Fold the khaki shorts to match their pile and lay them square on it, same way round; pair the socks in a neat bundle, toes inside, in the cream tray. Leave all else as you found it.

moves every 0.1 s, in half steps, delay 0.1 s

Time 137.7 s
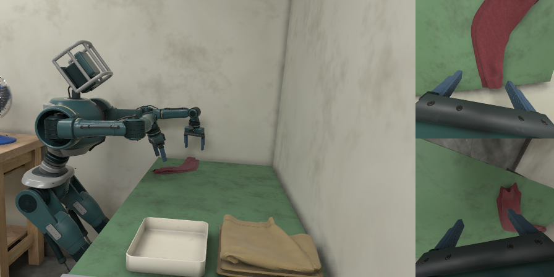C512 R449612654529595515454500589097e432562573 L489614727505599509410500545097e414570742

R510480403498510503500 L502482446495532504500
R510482403498510503500 L501484448495534504497
R508482402498510503500 L500488450494534506500
R508484402498510503500 L501492455494532506497
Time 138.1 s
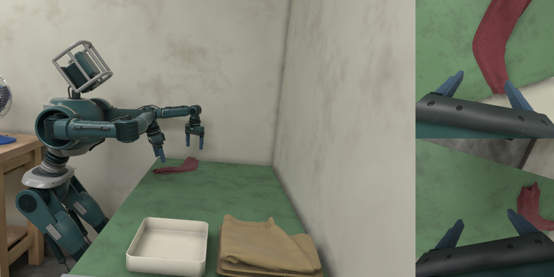C512 R451608633528595512460500592097e429560554 L490611715503600504425500566091e418569738

R507486403498510506500 L500494457494532506500e514492483
R506490408498510506500 L498496460495530504497
R505492414498510503500 L496500463497530505500
R504494418498510503500 L493502464497530505497
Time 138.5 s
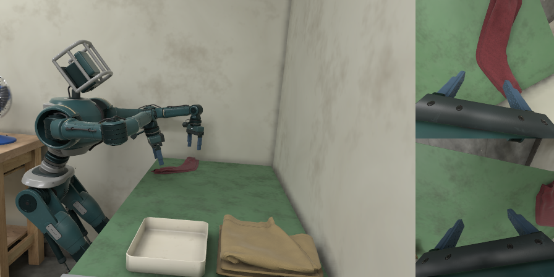C512 R452605610525596509468500595097e420560533 L489610705499600499445500583085e421568734

R502494422498510503500 L490502464497530505500
R502496422499510502500 L486502467498532506497
R501496419499510502500 L482504466497532508500
R501498416498512503500 L477504466497532508497
